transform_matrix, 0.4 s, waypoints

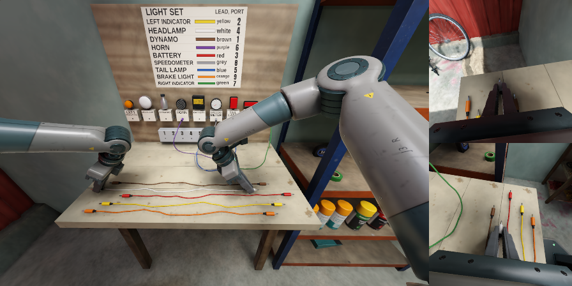R 529 -137 17, -1 -58 -82, -100 1 0, 11. L 536 446 17, 2 57 -82, 100 -3 0, 11. Base. Camera 145 1 449, 86 -1 -51, -1 -100 0
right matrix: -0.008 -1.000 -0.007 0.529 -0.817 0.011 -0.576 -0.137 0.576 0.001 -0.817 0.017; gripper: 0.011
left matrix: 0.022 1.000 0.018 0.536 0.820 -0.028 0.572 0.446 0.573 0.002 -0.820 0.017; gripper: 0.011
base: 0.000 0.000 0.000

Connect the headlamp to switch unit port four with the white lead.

right matrix: 0.000 -1.000 -0.004 0.531 -0.816 0.002 -0.578 -0.131 0.578 0.004 -0.816 0.050; gripper: 0.000
left matrix: 0.030 0.999 0.021 0.538 0.820 -0.037 0.571 0.440 0.572 0.000 -0.820 0.049; gripper: 0.000
